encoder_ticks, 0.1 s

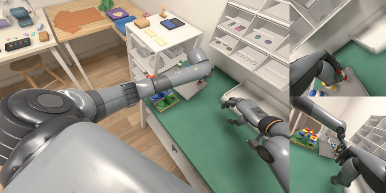R joints -1 54 -22 135 40 -46 11, 494 -144 136, 24 20 -95, 73 60 32, 44, tips 17 17 124, 26 77 125, 6 77 125, -15 77 121. L joints 45 12 -37 69 23 -55 21, 716 6 71, 9 -5 -99, -91 40 -10, 13, tips 17 -31 124, 25 -61 125, 6 -61 125, -13 -40 66. Torso joints 588. Base. Camera 111 37 610, 48 29 -83, 52 -85 0
2034,2659,1801,3585,2504,1520,2172,44,17,17,124,26,77,125,6,77,125,-15,77,121,2556,2189,1625,2829,2308,1417,2287,13,17,-31,124,25,-61,125,6,-61,125,-13,-40,66,588,0,0,2048

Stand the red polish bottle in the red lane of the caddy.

2034,2659,1801,3585,2504,1520,2172,44,17,16,124,26,76,125,6,77,125,-15,76,121,2557,2189,1625,2829,2308,1418,2287,0,16,-31,124,25,-59,124,6,-55,124,-13,-40,66,588,0,0,2048
